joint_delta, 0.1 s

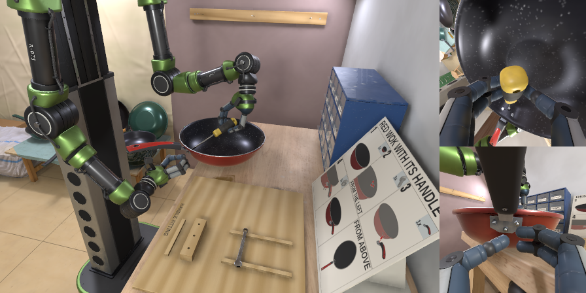R joints -7 -17 61 101 -95 -66, 290 6 926, 57 74 36, 75 -64 13, 8, tips 0 -13 129, 12 13 131, -12 12 130. L joints -3 -1 114 -161 103 -11, 393 160 997, -48 -6 -87, 80 -43 -42, 25, tips 0 21 144, 12 -21 145, -12 -21 146. Torso joints 753. Base. Camera 678 -742 1439, -29 82 -49, 94 34 2

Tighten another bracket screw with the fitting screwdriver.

R473529434546443558499t500500500i500500501m500500500 L500500500500501500485t500472487i500522492m500523491 B500500500
